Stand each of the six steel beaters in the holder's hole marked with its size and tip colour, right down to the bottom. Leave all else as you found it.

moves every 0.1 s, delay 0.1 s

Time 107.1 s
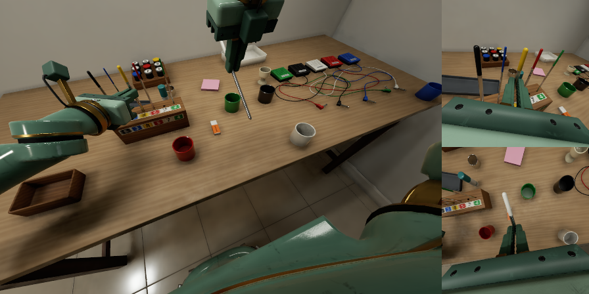C555 R505544334490597524591500541006e583500315 L438560340512526596599500487012e379558239

hold
hold
L500499499
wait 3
R491497500503498502500 L498497487
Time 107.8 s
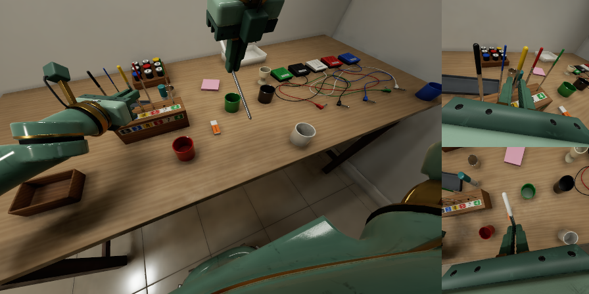C555 R505544334490597524591500541006e583500315 L438561340512526596599500487014e379558238

R480494501506497505500 L495494475499500500506
R471491500510495508500 L486490464494501501500
R468489500512493510500 L479487462488502502519
R466489499514492511500 L471485465483502503500
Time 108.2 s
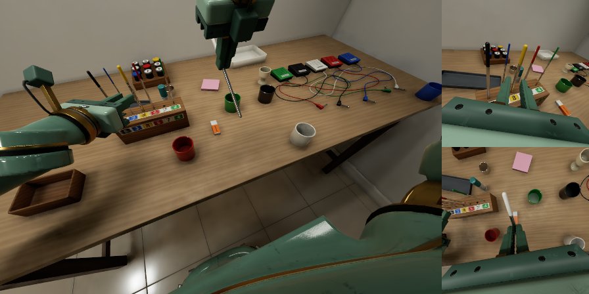C555 R498542335483594531589502545006e580500316 L436559331513529595599500487020e375555232

R466488499514493511500 L465484472481502503507
R466489498514493511500 L460482478480502503500
R466490498515492512500 L458481481480503503500
R467492497515492512500 L461482484481503503500
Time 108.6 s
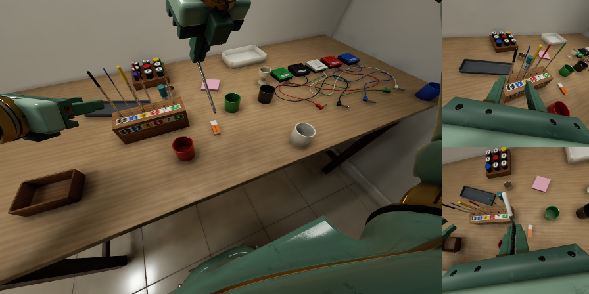C555 R484538335466583545584505554006e575501318 L422553319513552585599501484042e369540219

R469492497514492512500 L466484487484502502500
R469494497514492511500 L474486490489502502500
R470495498515492511500 L482490493494501501500
R471496499515492512500 L490494496
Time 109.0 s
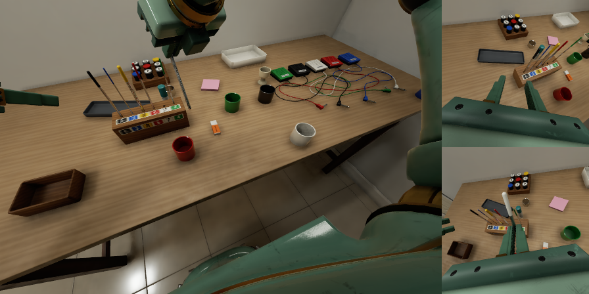C555 R469535333446563556575506566006e568506321 L407546313514570570598500480042e368532213

R474497501514492512500
R478499505514492512500
R481501509514492511500
R485504518513493510500
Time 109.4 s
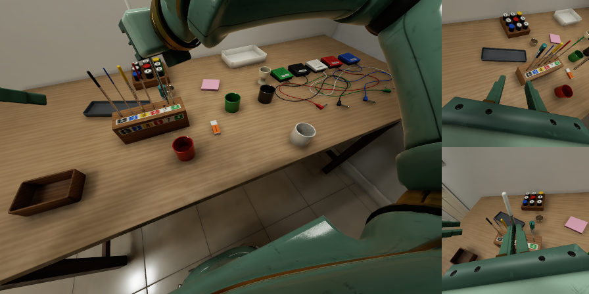C555 R459534334432544559567504574006e566513324 L406545312514571569598500480042e368532213

R488507526511495509500
R492514524507497506500
R495520517
R498518508
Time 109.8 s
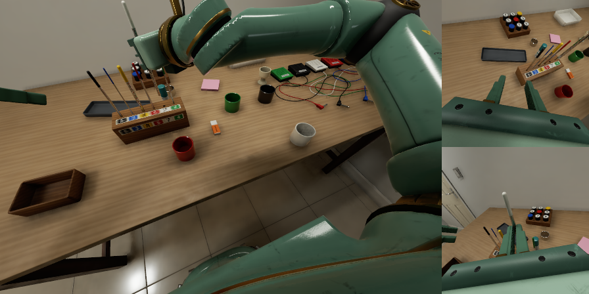C555 R453537342424527559561501579006e566526327 L406545312514571569598500480042e368532213

R499513502
R500506500e499500500
R501503500e501498500
Le500497499
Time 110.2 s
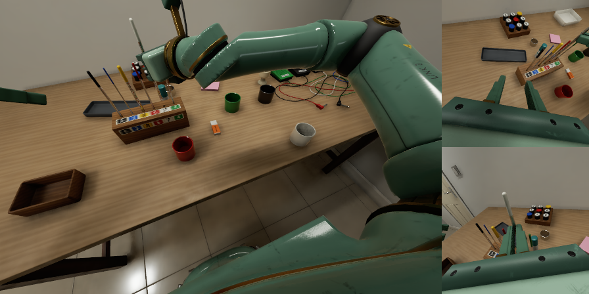C555 R452543345423526559561501579006e566530327 L406545312514571569598500480042e368532213

hold
hold
R500499499
hold
hold
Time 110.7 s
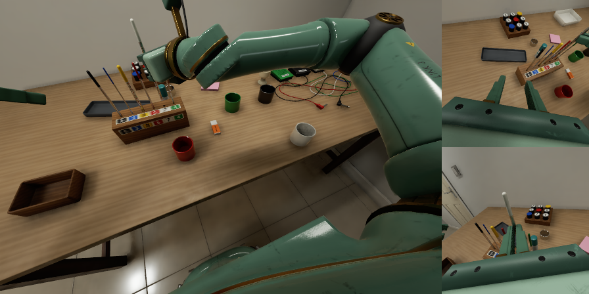C555 R453543345423526559561501579006e566529327 L406545312514571569598500480042e368531213

R500503498
R500507497501500499500
R500508498
R500506499
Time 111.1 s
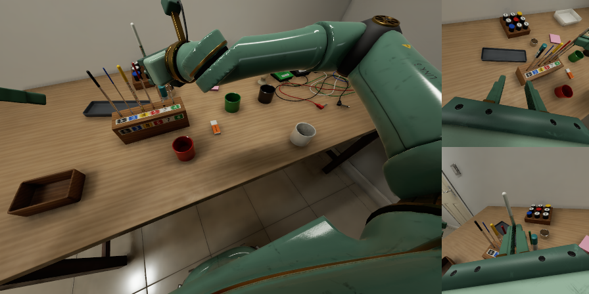C555 R453545344424526559561500579006e566530327 L406545312514571569598500480042e368531213

R500504499
R500503499
R500502499
R501502499
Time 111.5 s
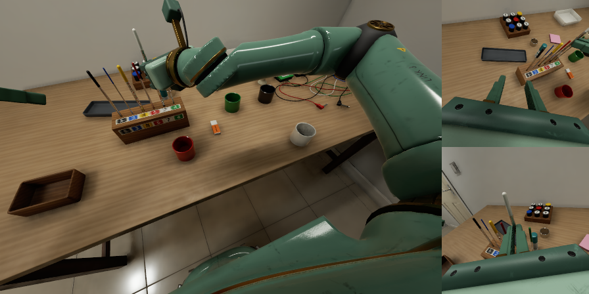C555 R452547344424526559561499579006e566532327 L406545312514571569598500480042e368531213

R501502500
R500502500
R500502500
hold
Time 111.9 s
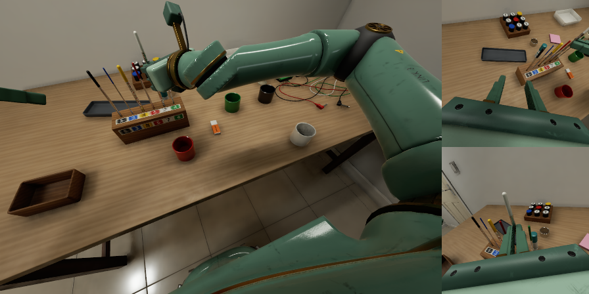C555 R452548344424526559561500579006e566533327 L406545312514571569598500480042e368531213

hold
hold
R501502499
R501505499
R501509499
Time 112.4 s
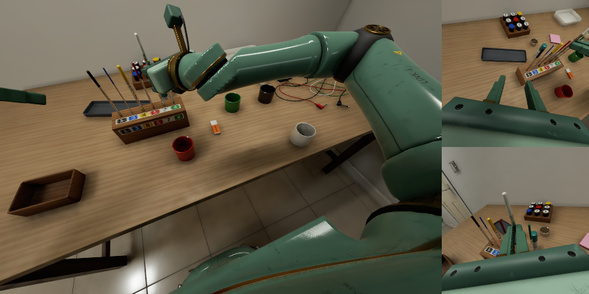C555 R453550344424526559561500579006e566533328 L406545312514571569598500480042e368531213

R500512500
R500515500
R500515500
R501516499e501509500
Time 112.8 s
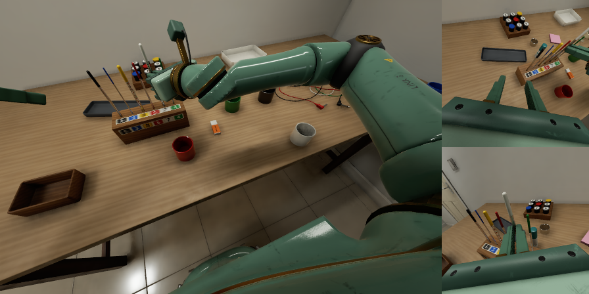C555 R453555344424526559561500579006e566537328 L406545312514571569598500480042e368531213

R501515499
R500513499
R500510500
R500507500
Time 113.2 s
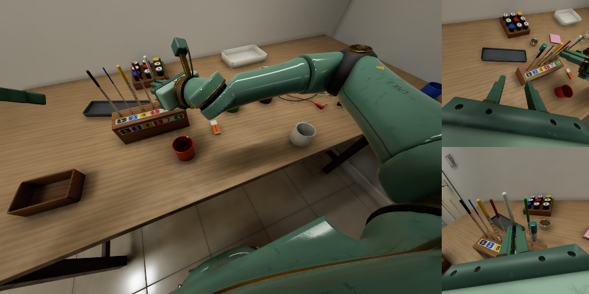C555 R452561344424526559561500579006e566542327 L406545312514571569598500480042e368531213

R501506500
hold
hold
hold
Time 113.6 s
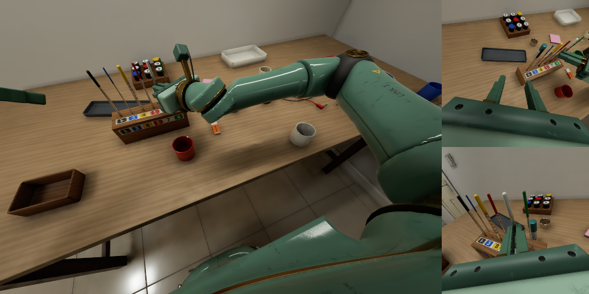C555 R453563344423526559561500579006e566543327 L406545312514571569598500480042e368531213

R500501500500500500510
R500501500500500500508
hold
hold
hold
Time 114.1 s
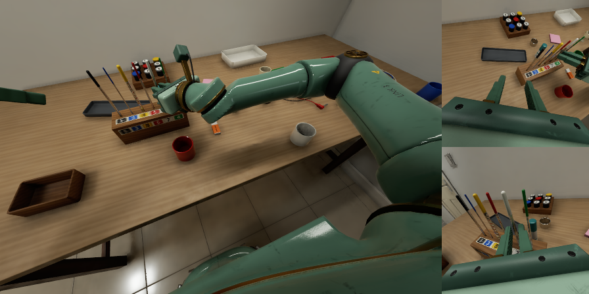C555 R453563344423526559561500579014e566543327 L406545312514571569598500480042e368531213

hold
R509497493
R518494486500500500504
R529490483e526492496
R536485485500500500516
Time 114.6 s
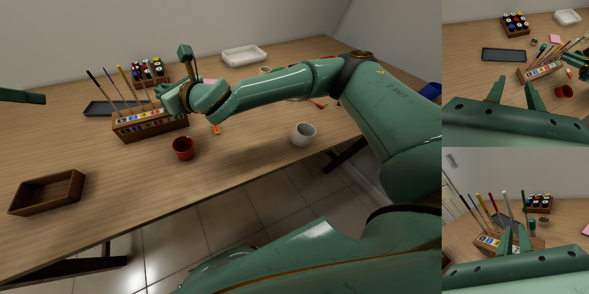C555 R456562342423526559561500579018e569543327 L406545312514571569598500480042e368531213

R541479491
R542475498499500500516
R542472506
R541470511e546478478
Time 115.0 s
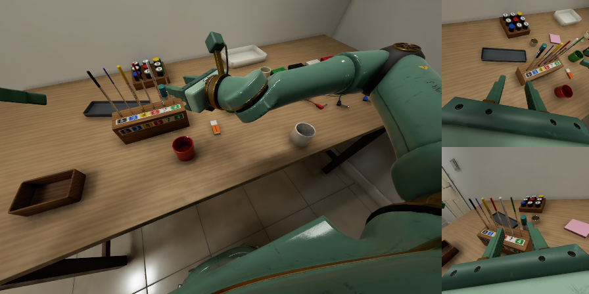C555 R472555338423526559561500579050e585538323 L406545312514571569598500480042e368531213

R539470513e545479475
R537470513
R534472513
R528477511
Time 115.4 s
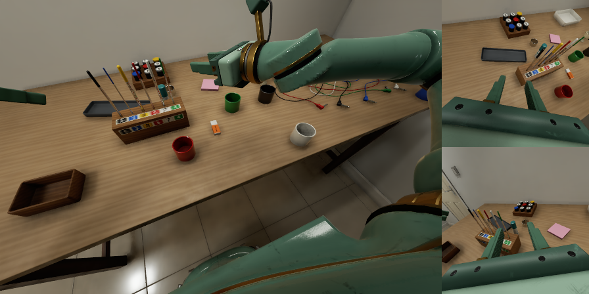C555 R488543344423527559561500579050e603530313 L406545312514571569598500480042e368531213

R520484508
R513489505
R507494502
hold
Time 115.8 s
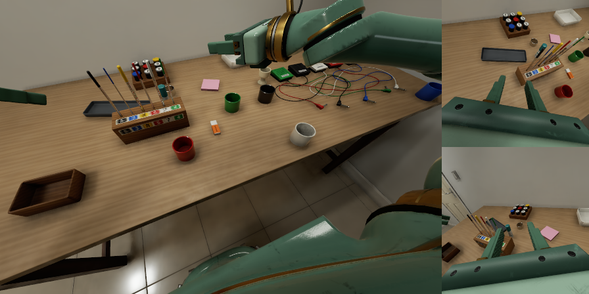C555 R497536347423527559561500579050e611528306 L406545312514571569598500480042e368531213

hold
hold
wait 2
R500501500
hold
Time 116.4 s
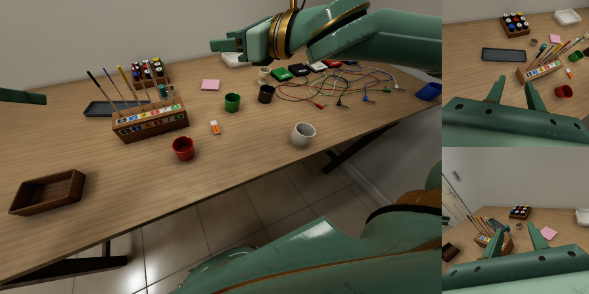C555 R498535348424527559561500579050e612528306 L406545312514571569598500480042e368531213

hold
hold
hold
hold
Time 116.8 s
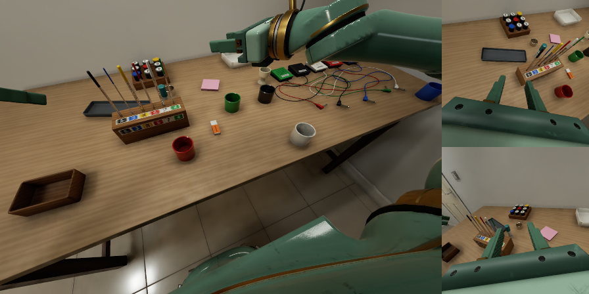C555 R498536348424527559561500579050e612528306 L406545312514571569598500480042e368531213

hold
hold
hold
hold
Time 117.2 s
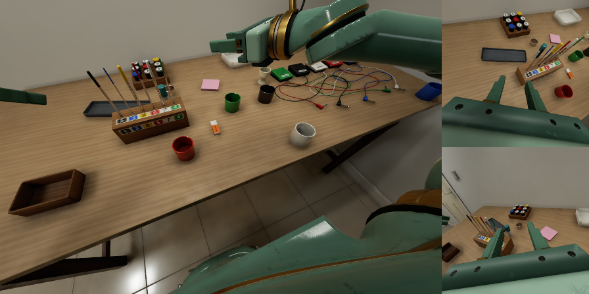C555 R498536348424527559561500579050e612528306 L406545312514571569598500480042e368531213

done
